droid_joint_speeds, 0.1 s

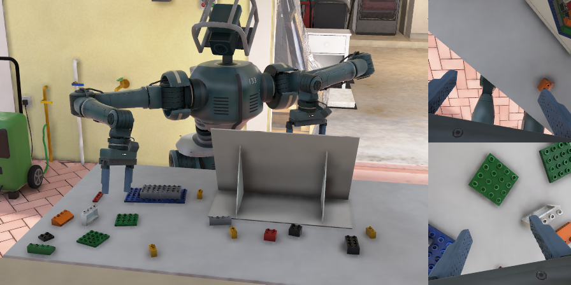R joints 95 95 -92 112 -103 81 -14, 390 -502 76, 27 -16 -95, 49 -83 28, 78. L joints 117 41 -104 115 -70 85 -109, 388 138 140, 0 -1 -100, 0 -100 1, 110. Torso joints 223. Base. Camera 1867 -756 737, -88 34 -33, 36 93 1

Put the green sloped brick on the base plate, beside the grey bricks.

[-0.08, -0.05, -0.01, -0.44, -0.14, -0.42, 0.30, 0.27, 0.00, 0.00, 0.00, 0.00, 0.00, 0.00, 0.00, 0.00, 0.000, 0.000, 0.000, 0.00]
